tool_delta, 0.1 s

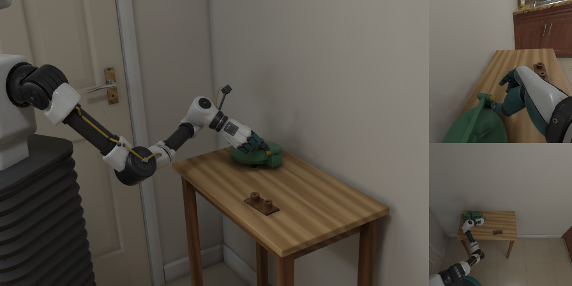R 107 703 1627, 65 68 35, 48 0 -88, 30, tips 15 16 124, 15 78 125, 6 44 74, -10 40 66, -21 39 60. Base. Camera 810, -2 39 92, 100 6 0

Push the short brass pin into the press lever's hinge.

R519500465500500500501t500499500i500501500m500500500r500500500l500500500 B500500500
